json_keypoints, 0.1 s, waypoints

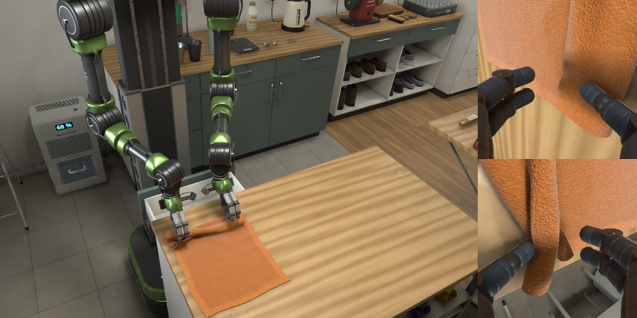R 425 -104 849, 51 -1 -86, 86 0 51, 44, tips 0 -31 146, 12 30 147, -12 30 147. L 432 92 852, 67 0 -74, -74 1 -67, 44, tips 0 31 146, 12 -30 147, -12 -30 147. Base. Camera 1314 -364 1901, -69 37 -62, 46 89 2
{"right": {"points": [363.7, -103.2, 952.3, 398.1, -104.0, 832.9, 452.8, -104.2, 865.7], "thumb": [0.0, -31.2, 145.5], "index": [11.5, 29.6, 146.6], "middle": [-11.5, 29.8, 146.8]}, "left": {"points": [351.1, 92.3, 940.9, 408.2, 92.3, 830.7, 455.4, 91.9, 873.5], "thumb": [0.0, 31.0, 145.8], "index": [11.5, -29.7, 146.8], "middle": [-11.5, -29.8, 146.6]}, "base": [0.0, 0.0, 0.000]}

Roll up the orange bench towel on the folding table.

{"right": {"points": [388.7, -103.7, 956.7, 396.1, -103.8, 833.1, 454.0, -104.1, 851.5], "thumb": [0.0, -28.6, 145.5], "index": [11.5, 27.6, 146.6], "middle": [-11.5, 27.8, 146.8]}, "left": {"points": [352.2, 92.8, 941.6, 408.0, 92.0, 830.7, 455.8, 91.9, 873.1], "thumb": [0.0, 30.2, 145.8], "index": [11.5, -29.9, 146.8], "middle": [-11.5, -30.0, 146.5]}, "base": [0.4, -0.2, 0.001]}
